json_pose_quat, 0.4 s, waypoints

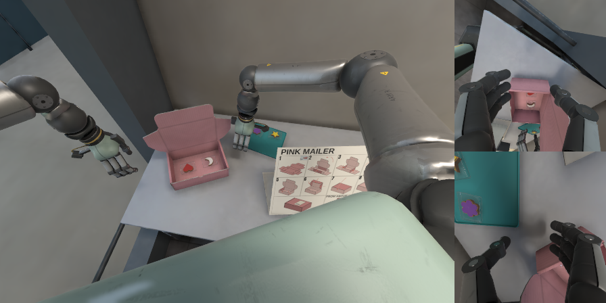R 559 -232 101, 2 -1 -100, -84 55 -2, 67, tips 0 -44 145, 23 42 147, 0 42 147, -23 42 147. L 532 228 188, -1 -17 -99, 100 -1 -1, 67, tips 0 44 145, 23 -41 147, 0 -41 147, -23 -41 147. Base. Head -17 56. Camera 123 -21 733, 53 -16 -83, -30 -96 0
{"right": {"position": [0.559, -0.232, 0.101], "rotation": [0.006, -0.475, 0.880, -0.006], "gripper": 0.067, "thumb": [0.000, -0.044, 0.145], "index": [0.023, 0.042, 0.147], "middle": [0.000, 0.042, 0.147], "ring": [-0.023, 0.042, 0.147]}, "left": {"position": [0.532, 0.228, 0.188], "rotation": [0.057, 0.707, 0.702, -0.065], "gripper": 0.067, "thumb": [0.000, 0.044, 0.145], "index": [0.023, -0.041, 0.147], "middle": [0.000, -0.041, 0.147], "ring": [-0.023, -0.041, 0.147]}, "base": [0.000, 0.000, 0.000], "head": [-0.301, 0.983]}

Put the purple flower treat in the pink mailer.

{"right": {"position": [0.659, -0.349, 0.080], "rotation": [0.002, -0.331, 0.944, -0.002], "ring": [-0.023, 0.041, 0.147]}, "left": {"gripper": 0.068, "middle": [0.000, -0.042, 0.147]}, "head": [-0.298, 0.984]}
